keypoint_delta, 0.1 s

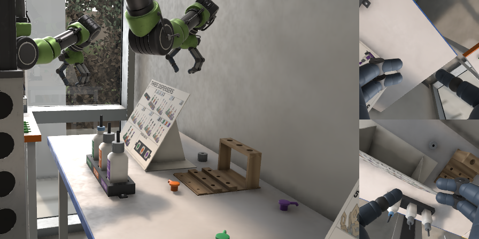R 23 139 1502, 0 100 -1, 85 -1 -53, 46, tips 0 -32 130, 12 31 131, -12 31 131. L -406 222 1617, 0 100 0, -90 0 43, 45, tips 0 32 130, 12 -31 131, -12 -31 131. Base. Camera 464, 1 20 98, 100 -5 0

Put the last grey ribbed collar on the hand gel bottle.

R524514504506500506496500492t500499500i500500500m500500500 L500500500504500498496500502t500500500i500500499m500500499 B500500500
